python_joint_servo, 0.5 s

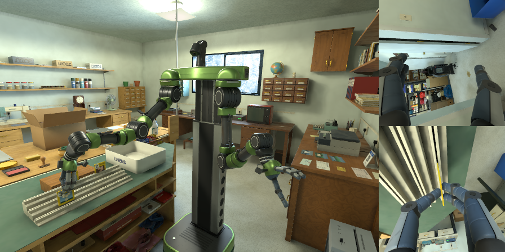R joints -5 53 46 -36 -87 -83, 810 -215 102, 27 9 -96, -3 100 9, 0, tips 0 -8 144, 12 7 146, -12 8 146. L joints 56 0 133 1 -101 -1, 369 637 196, 55 78 -31, -18 -25 -95, 126, tips 0 75 145, 12 -74 147, -12 -74 147. Torso joints 612. Base. Camera 1138 721 587, -79 -58 -22, -59 81 1
right.servo_j([-0.083, 0.926, 0.800, -0.627, -1.511, -1.441])
right.gripper.move(0.000)
right.move_thumb(0.000, -0.008, 0.144)
right.move_index(0.012, 0.007, 0.146)
right.move_middle(-0.012, 0.008, 0.146)
left.servo_j([0.975, -0.002, 2.319, 0.010, -1.758, -0.010])
left.gripper.move(0.126)
left.move_thumb(0.000, 0.075, 0.145)
left.move_index(0.012, -0.074, 0.147)
left.move_middle(-0.012, -0.074, 0.147)
torso.move(0.612)
base.move(0.000, 0.000, 0.000)

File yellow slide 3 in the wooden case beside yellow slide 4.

right.servo_j([-0.084, 0.930, 0.839, -0.626, -1.547, -1.466])
right.move_thumb(0.000, 0.000, 0.141)
right.move_index(0.012, 0.000, 0.143)
right.move_middle(-0.012, 0.002, 0.144)
